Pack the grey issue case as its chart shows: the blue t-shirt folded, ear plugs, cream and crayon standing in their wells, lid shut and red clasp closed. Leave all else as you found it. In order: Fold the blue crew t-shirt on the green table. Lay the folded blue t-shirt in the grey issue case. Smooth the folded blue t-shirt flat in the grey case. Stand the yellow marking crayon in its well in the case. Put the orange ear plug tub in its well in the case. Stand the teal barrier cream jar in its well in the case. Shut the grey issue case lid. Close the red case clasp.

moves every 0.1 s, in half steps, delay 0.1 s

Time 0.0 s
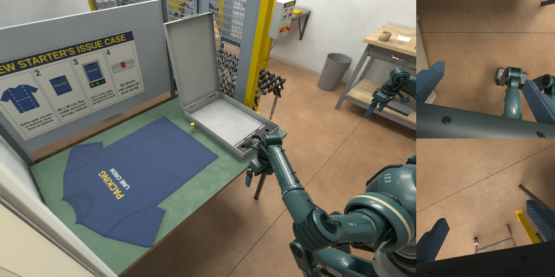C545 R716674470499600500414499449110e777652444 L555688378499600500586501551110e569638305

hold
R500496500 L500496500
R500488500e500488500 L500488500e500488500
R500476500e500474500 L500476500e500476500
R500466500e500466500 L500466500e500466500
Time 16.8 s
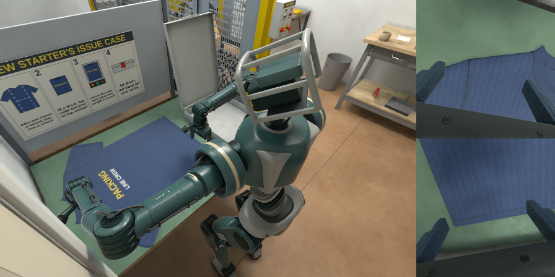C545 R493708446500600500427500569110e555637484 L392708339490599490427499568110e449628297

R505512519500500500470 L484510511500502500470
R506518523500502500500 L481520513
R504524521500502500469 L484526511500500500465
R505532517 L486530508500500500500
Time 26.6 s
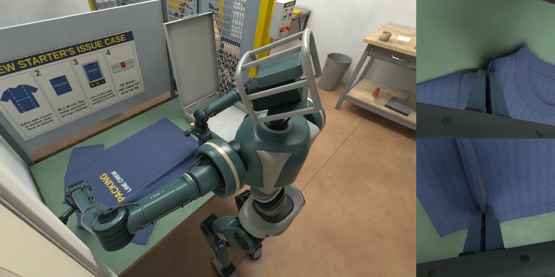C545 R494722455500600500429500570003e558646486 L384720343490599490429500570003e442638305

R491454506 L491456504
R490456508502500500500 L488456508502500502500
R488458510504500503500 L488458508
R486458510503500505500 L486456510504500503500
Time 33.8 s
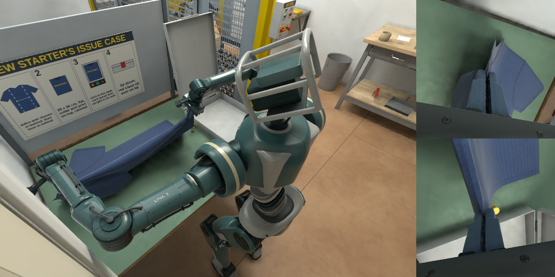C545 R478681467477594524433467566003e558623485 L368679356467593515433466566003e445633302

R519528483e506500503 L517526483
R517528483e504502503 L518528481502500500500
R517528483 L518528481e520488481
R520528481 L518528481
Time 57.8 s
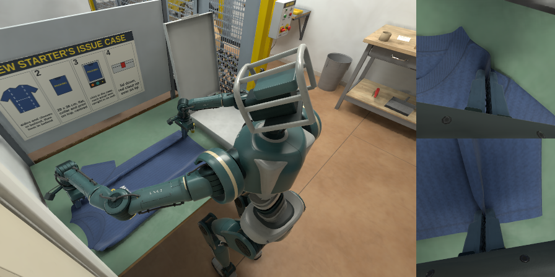C545 R469724477497600496429500570003e544656475 L360722365486598486429500571004e432664334

R515462486 L515462484
R515464486 L515464482
R517466483 L515466482
R517466483502500500500 L517468483502498500500
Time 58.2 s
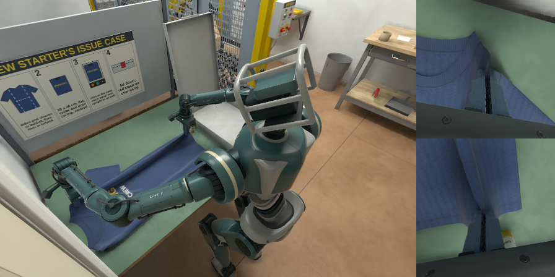C545 R472716474497600496429501570003e547651479 L363713361486598486429500571004e433660327

R517466483 L518468481
R520466481502500502500 L520466479502500500500
R522468480502500502500 L520466479504500501500
R522468480502500502500 L520468479504500503500
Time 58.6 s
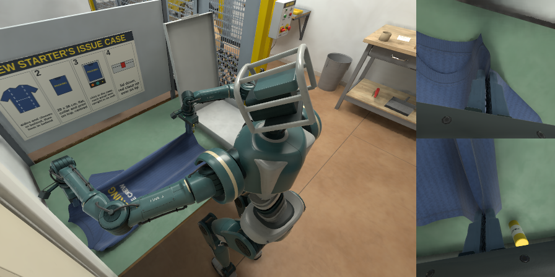C545 R476708470496600497429499570003e552647482 L367706357485598488429498570004e435656319

R520468479504500503500 L520470477504500503500
R520470477 L522470478504500503500
R522470478504500503500 L522470478504500503500
R524470478504500503500 L522470478
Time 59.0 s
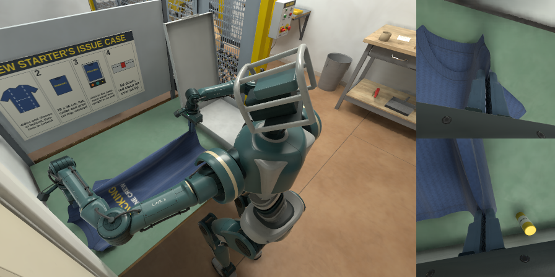C545 R481701465494600500429496570003e556642485 L372699352483598490429495570004e439651310

R522470480504500503500 L523470476504500503500
R522472478 L523470476504500503500
R524470478502500502500 L523472476504500503500
R522472478504500503500 L522472478
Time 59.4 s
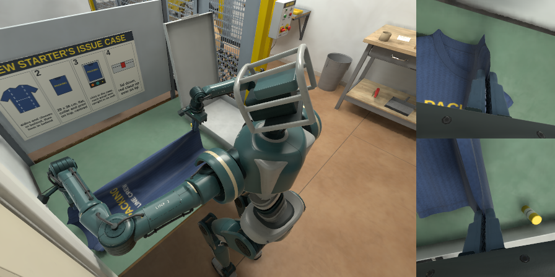C545 R486694460491600502429493570003e559638486 L377692347481598493429491570004e444644303

R522472478504500503500 L522472478502500500500
R522472478 L523472476504500503500
R524474478502500502500 L523472476504500503500e529480473
R525474476504500503500 L523472476504500503500
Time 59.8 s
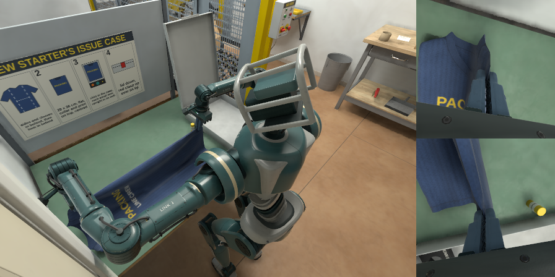C545 R491688455489599504429490570003e562634487 L382686342479598495430489570004e450638296

R525474476504500503500 L523474476504500503500
R525472476 L525474476
R525474476504500503500 L525474474502500502500
R525476476 L525474474504500503500
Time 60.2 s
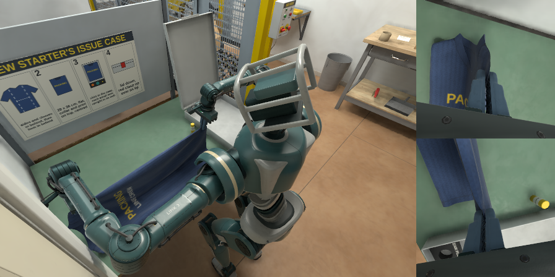C545 R497682449487599506430487570003e565630488 L388680337477597497430486570004e457634291

R525474474504500503500 L525474474504500503500
R525474474 L525474476504500503500
R525476474504500503500 L525476474504500503500
R527478474504500503500 L525476474504500503500
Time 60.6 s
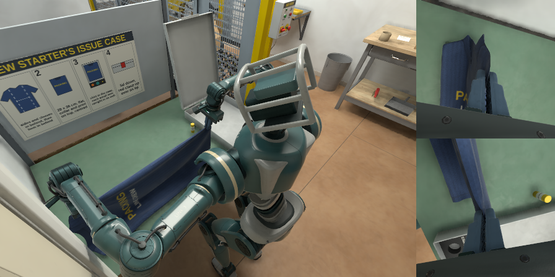C545 R502676443485599508430483570003e566626487 L393675331475597499430482569004e465630286

R527478474504500503500 L525478474
R520482479 L520482479502500502500
R513486486 L513488484502500502500
R507494493 L508494491
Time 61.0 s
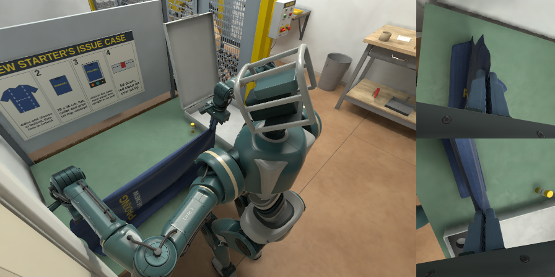C545 R507672438483598511431480569003e567622486 L399670326473596501431480569004e473628282

hold
R500500500
R500500500502500500500
hold
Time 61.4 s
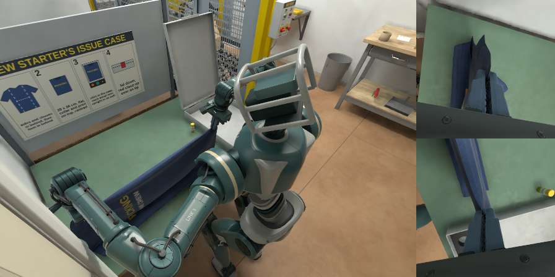C545 R508671437483598511431481569003e567621486 L400669325473596502431479569004e475628281

hold
hold
hold
hold
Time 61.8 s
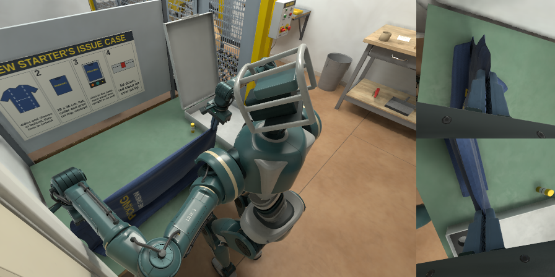C545 R508671437483598511431480569003e567621486 L400669325473596502431479569004e475628281

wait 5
R497504504500498502500 L495502505
R494508509 L490506510500498502500
R489516514 L485514516
R482520519e501508504 L483520517500500500500
R480522521500500500500 L480524519498500498500
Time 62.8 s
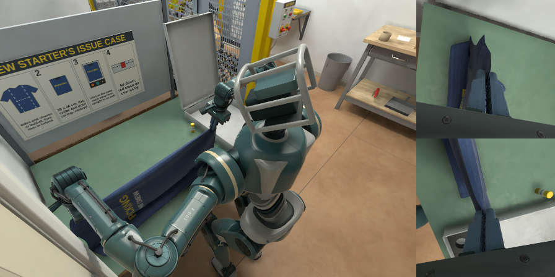C545 R507673439482598511430480569003e567623487 L398671327472596501430479569004e472628282

R480524519498500498500 L480526519
R480526519 L480526519498500500500
R482526519498500498500 L481526517498500500500
R482524519 L483526517498500498500
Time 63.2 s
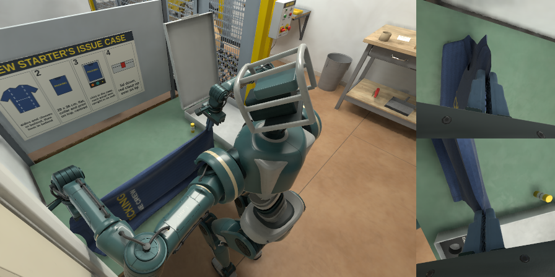C545 R503678443484598510430481569003e567626487 L393676331474596500430481569004e466630285

R482526519498500500500 L482526519498500498500
R483526517498500498500 L483526517496500499500
R483526517498500498500 L483526517496500499500
R483526517498500498500 L483526517498500498500
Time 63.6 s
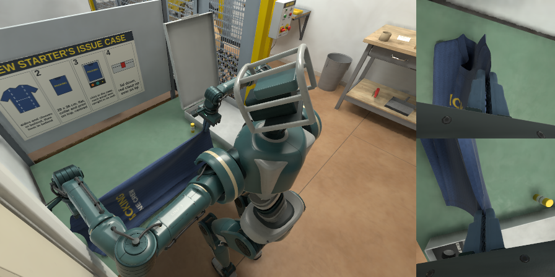C545 R499684447485599508430484569003e565630488 L389682335475597498430484569004e460632289

R485526518496500497500 L483524517498500498500
R490516510 L490516510
hold
hold
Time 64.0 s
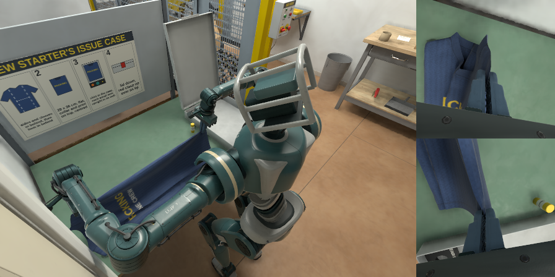C545 R495689451487599506429487569003e564633488 L386687338477597497429486569004e456634292

hold
hold
hold
hold
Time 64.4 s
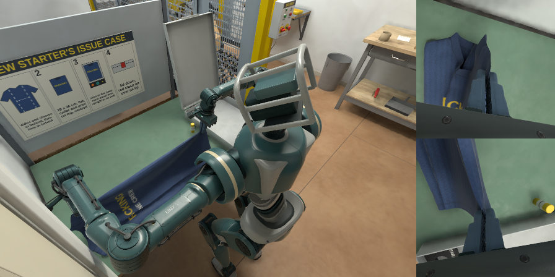C545 R495689450487599506429486569003e564633488 L386687338477597497429485569004e456634292

hold
hold
hold
hold
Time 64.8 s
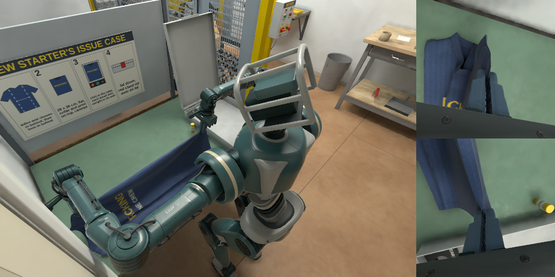C545 R495689450487599506429486569003e564633488 L386687338477597497429485569004e456634292

hold
hold
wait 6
R492512509 L493512507498500498500
R485522516498502498500 L485524514497502495500
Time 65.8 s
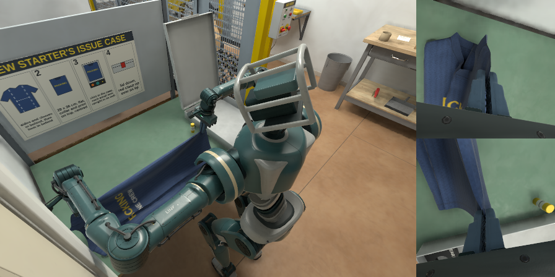C545 R495689450487599506429486569003e564633488 L386687338477597497429485569004e456634292

R480528519497502495500 L483530517495502495500
R483528517496500497500 L483528517
R485528518496498497500 L483526517496500499500
R483526517 L483526517496500497500
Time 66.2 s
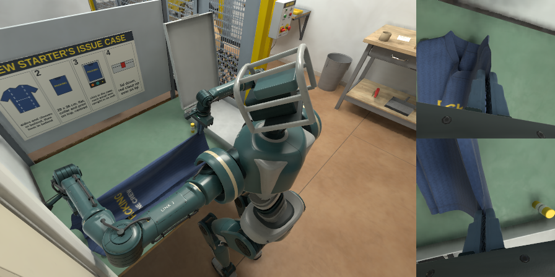C545 R492695454489599504430489570003e562637488 L383693342480598494430490570004e450638296

R481526517498500498500 L483528517496500497500
R483526517496500497500 L482526519496500497500
R482526519496500497500 L482526519496500497500
R482526519497500495500 L482526519496500497500
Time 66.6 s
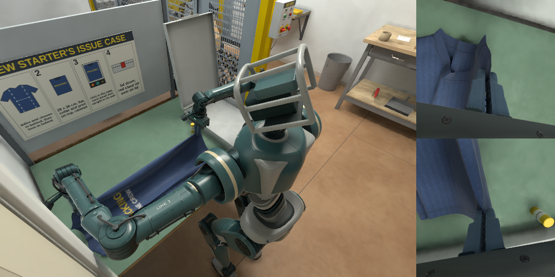C545 R488701458491600502429493570003e560641487 L379699346482598492429493570004e445643302

R483524517497500495500 L481526517496500497500
R483526517496500497500 L481526517494500497500
R480526519494500497500 L482526519494500497500
R480526519495500495500 L482526519494500497500
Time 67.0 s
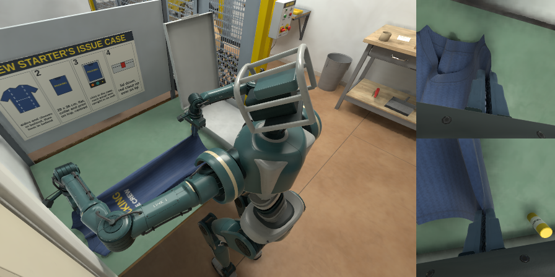C545 R484707462494600499429497570003e557645486 L375705349485598488429497571004e440649308

R483526517495500495500 L480526519495500495500
R483526517495500495500 L480524519495500495500
R482524519495500495500 L482524519495500495500
R480522519495500495500 L482524519494500497500
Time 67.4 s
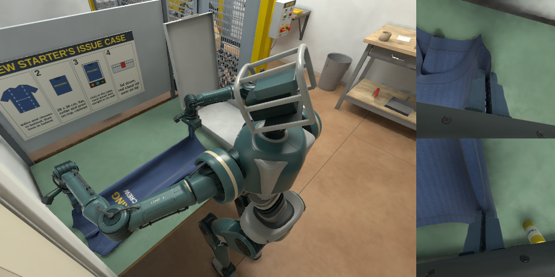C545 R479712466498600494429503570003e553649483 L370711354489598485429503570004e436656317

R480522521495500495500 L480522521494500497500
R480522521497500495500 L480522521493500495500
R478520520496500497500 L478520520
R478520520494500497500 L478520520494500497500
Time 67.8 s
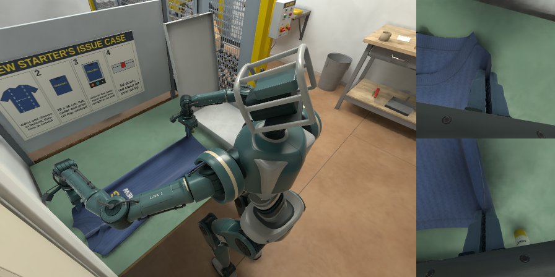C545 R475717471502600491429508570003e547653479 L366716358492598481429508570004e433661328

R478518522495500495500 L478518522494500497500
R478518520495500495500 L477516524494500497500
R483514517496500497500 L480512519494500497500
R488508512498500498500 L486508512496502497500
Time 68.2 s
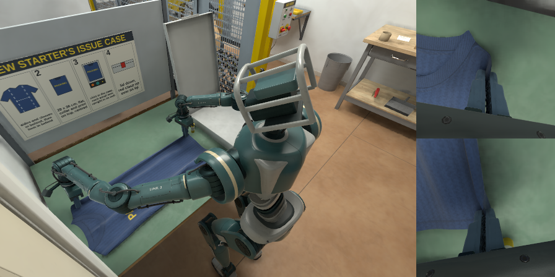C545 R470722476505599486430514570003e540657471 L361720363496597477429513570004e430663342

R495504507 L493504507
hold
hold
hold
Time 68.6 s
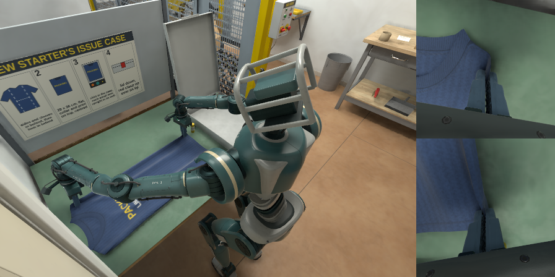C545 R468723478506599486430515569003e536657467 L359721365497597476430515570004e430663349

hold
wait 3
R498502502502500500500 L498500502502498502500
R495502503504500503500 L497500506505498505500
R493502505505500505500 L495500505505500505500
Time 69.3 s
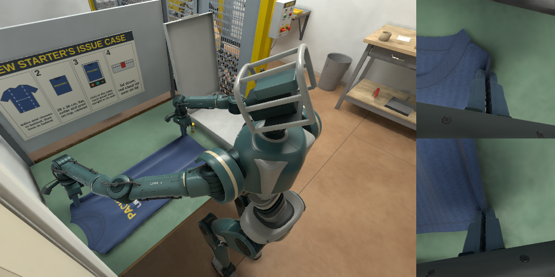C545 R468723478506599487430514570003e536657467 L359721365495597477429513570004e430663348

R495500507507500507500 L495500505505500505500
R497500506505500505500 L495500505505500505500
R497500504504500503514 L497500504506500503514
R498500500502500502511 L500500500504500501510
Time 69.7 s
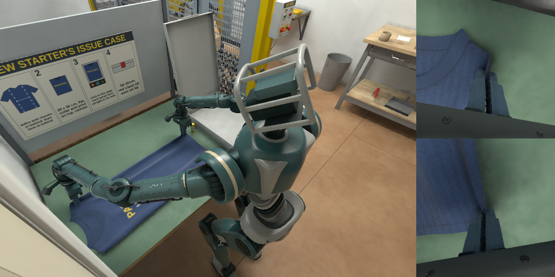C545 R467723479502600491429508570004e538657469 L358721366492598481429508570004e430664345

L500500500500500500500
hold
hold
hold
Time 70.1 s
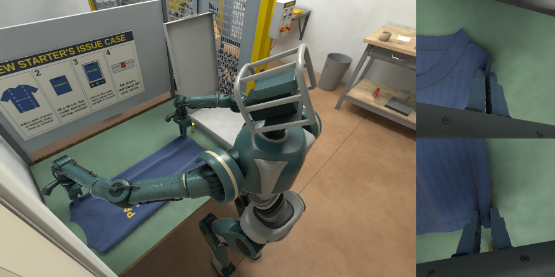C545 R467723479501600491429507570014e539657470 L358721367491598482429507570008e430664345

hold
hold
R500500502500500500510 L500500500500500500510
R497498504502500500500 L498500502502500502500
R495498505504500503514 L495500505504500503513
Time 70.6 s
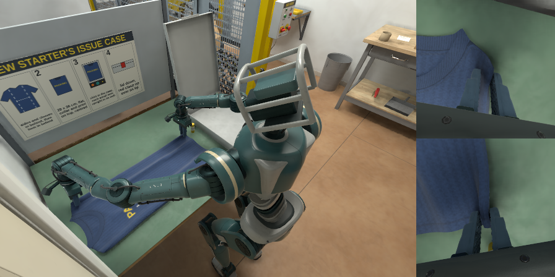C545 R467723479501600491429507570019e538657470 L358721367491598482429507570020e430664345

R493496507 L493498507504500503500
R495496507504500503500 L493494507503500505500
R495490505505500505500 L495490505505500505500
R495482503507500507500 L497484504507500505500
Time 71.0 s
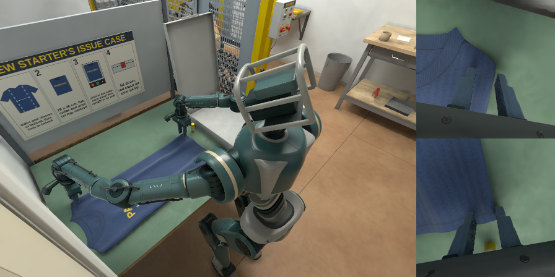C545 R465722480499600494429504570028e538656469 L356720368488598484429503570028e430664344

R500472500507500507500 L500472500507500505500
R505464497507500505510 L503462494505500505510e503482462
R508456491507500505500 L510456490507500507500
R513454486505500505515 L515456486507500505519
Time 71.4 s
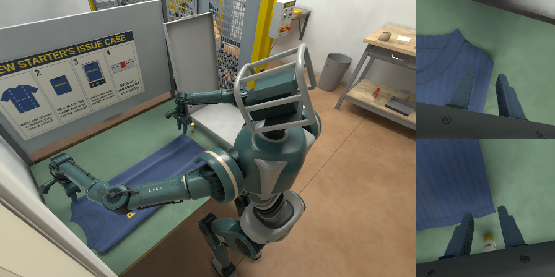C545 R466715480494600500429496570038e542652474 L357713368484598489429496570035e430662338

R520458481505500505500 L520460479506500503500
R522466480 L522464480504500503500
R515480486502500502500 L515480486
R505492495 L505494495
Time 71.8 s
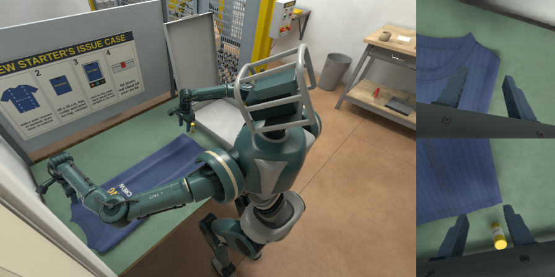C545 R470707476491600503429491570049e548646480 L361705363480598493429491570050e433658326

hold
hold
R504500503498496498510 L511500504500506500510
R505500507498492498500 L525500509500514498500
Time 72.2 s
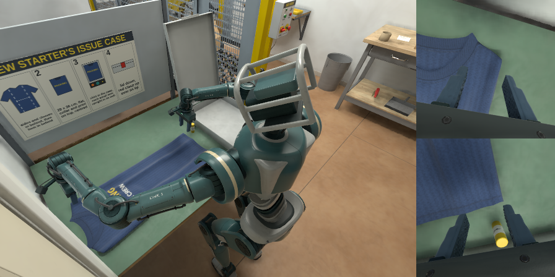C545 R470706476490599503429491570050e549645481 L362705363481598493430491570050e433657325

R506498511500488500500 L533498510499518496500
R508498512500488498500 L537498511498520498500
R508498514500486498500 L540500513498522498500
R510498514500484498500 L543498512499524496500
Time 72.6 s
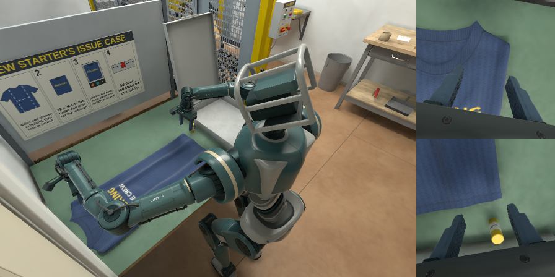C545 R472706478492600502423492563059e550646481 L369704366481598494440493580060e435656320

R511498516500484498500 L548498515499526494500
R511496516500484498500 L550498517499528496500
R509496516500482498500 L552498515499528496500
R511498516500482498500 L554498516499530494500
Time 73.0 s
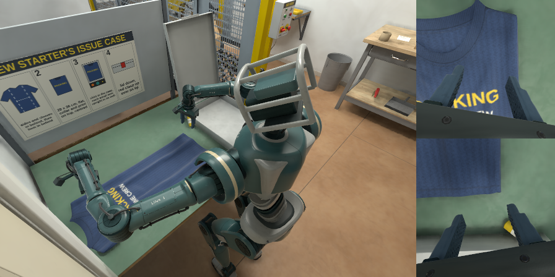C545 R474705481493600501415493553059e552645483 L380704369483598497458496591060e437654315

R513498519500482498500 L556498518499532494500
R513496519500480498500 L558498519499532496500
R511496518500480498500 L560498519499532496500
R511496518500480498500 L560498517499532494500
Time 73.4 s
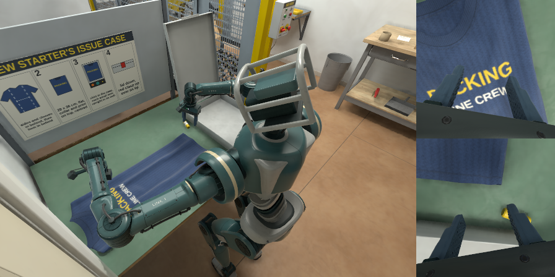C545 R477705485494600500408494540059e554645484 L392704373486599499481498598060e439651310

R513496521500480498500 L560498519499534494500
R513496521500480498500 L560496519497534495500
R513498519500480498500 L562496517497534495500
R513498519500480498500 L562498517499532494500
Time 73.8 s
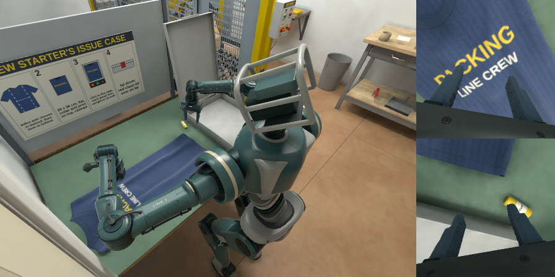C545 R479704490495600500403496525059e556645485 L406703377489599501507500600060e440649308

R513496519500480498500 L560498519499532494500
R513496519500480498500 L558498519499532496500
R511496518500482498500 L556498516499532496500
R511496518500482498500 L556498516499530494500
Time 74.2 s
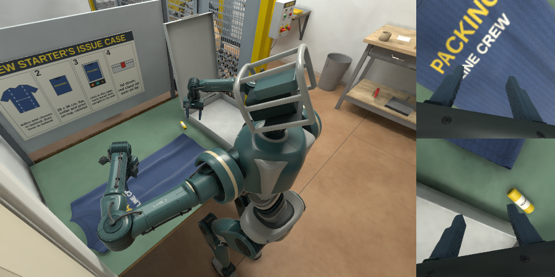C545 R482703494497600499401497510059e558645486 L419703381493600502532501595060e441649307

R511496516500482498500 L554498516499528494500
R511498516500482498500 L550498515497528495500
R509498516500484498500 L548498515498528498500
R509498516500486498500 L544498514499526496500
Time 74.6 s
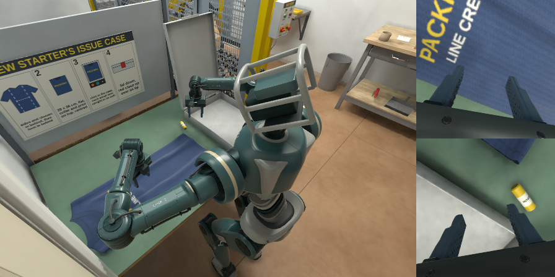C545 R485703498498600499400498496059e559645487 L431702384496600501552501585060e440650309

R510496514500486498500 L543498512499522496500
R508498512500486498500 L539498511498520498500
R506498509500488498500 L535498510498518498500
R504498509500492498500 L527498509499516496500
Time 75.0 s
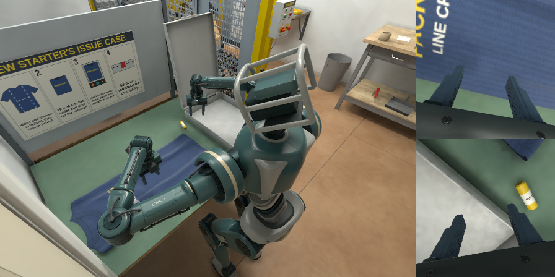C545 R487702500500600500401500485059e560644487 L440702387499600500566501575060e438652312

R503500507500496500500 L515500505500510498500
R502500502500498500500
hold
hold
